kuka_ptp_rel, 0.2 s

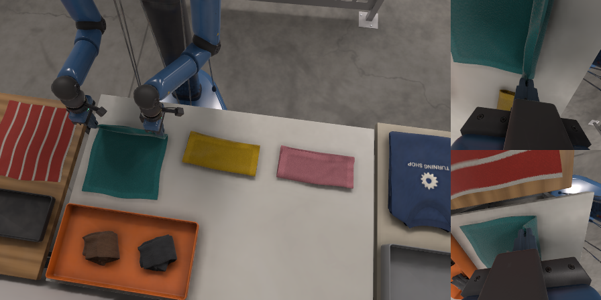R joints -8 -7 120 -1 -107 98, 400 -174 928, 11 0 -99, -99 0 -11, 4. L joints -25 -3 116 -3 -107 -65, 395 76 928, 10 0 -99, -99 0 -10, 5. Torso joints 762. Base. Camera 797 390 2039, -31 -6 -95, -14 99 -1

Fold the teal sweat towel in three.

R: PTP_REL {A1 0.71, A2 5.01, A3 -6.91, A4 0.41, A5 -2.08, A6 -0.55}
R: GRIP(3.2)
L: PTP_REL {A1 2.21, A2 4.34, A3 -6.59, A4 1.77, A5 -1.17, A6 -1.66}
L: GRIP(0.0)
